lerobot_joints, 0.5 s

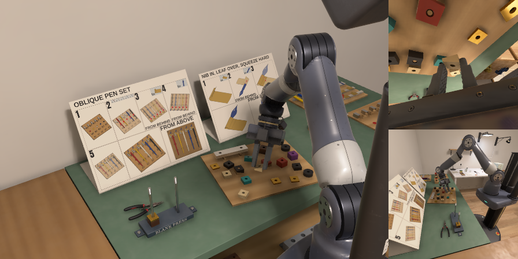R joints 30 55 73 18 80 28, 468 -160 61, -22 48 -85, -91 -41 0, 25. Torso joints 531. Base. Camera -283 668 876, 68 -52 -52, -63 -78 -4
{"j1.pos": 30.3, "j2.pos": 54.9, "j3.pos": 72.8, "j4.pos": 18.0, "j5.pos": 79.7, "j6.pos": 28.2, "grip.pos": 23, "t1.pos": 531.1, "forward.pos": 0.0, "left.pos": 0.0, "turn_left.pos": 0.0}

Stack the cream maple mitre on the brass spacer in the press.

{"j1.pos": 16.8, "j2.pos": 48.8, "j3.pos": 74.7, "j4.pos": 16.9, "j5.pos": 84.2, "j6.pos": 28.0, "grip.pos": 0, "t1.pos": 531.1, "forward.pos": 0.1, "left.pos": 0.1, "turn_left.pos": 0.0}
